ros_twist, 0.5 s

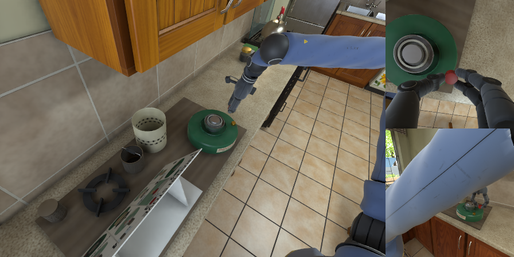R 729 -334 150, 19 -3 -98, 44 -89 11, 19, tips 0 -21 176, 15 21 178, -15 20 178. Camera 372 279 739, 46 -47 -75, -64 -76 8

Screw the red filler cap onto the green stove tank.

twist: {linear: {x: -0.101, y: 0.018, z: -0.041}, angular: {x: 0.04, y: 0.28, z: 0.15}}
gripper: {position: 0.004}
thumb: {thumb_x: 0.000, thumb_y: 0.000, thumb_z: 0.000}
index: {index_x: 0.000, index_y: 0.000, index_z: 0.000}
middle: {middle_x: 0.000, middle_y: 0.000, middle_z: 0.000}
